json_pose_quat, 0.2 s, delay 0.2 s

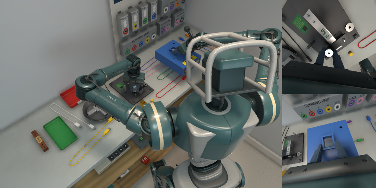R 585 -73 180, 61 34 -71, 49 -87 1, 41. L 448 214 65, 0 0 -100, -42 -91 0, 25. Base. Camera -384 357 1003, 64 -14 -76, -23 -97 -2
{"right": {"position": [0.585, -0.073, 0.180], "rotation": [0.092, -0.895, -0.236, -0.368], "gripper": 0.041}, "left": {"position": [0.448, 0.214, 0.065], "rotation": [0.001, 0.976, -0.217, 0.000], "gripper": 0.025}, "base": [0.000, 0.000, 0.000]}

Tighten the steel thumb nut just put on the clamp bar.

{"right": {"position": [0.585, -0.073, 0.181], "gripper": 0.031}, "left": {"position": [0.448, 0.213, 0.065], "rotation": [0.004, 0.777, -0.629, 0.001], "gripper": 0.000}}
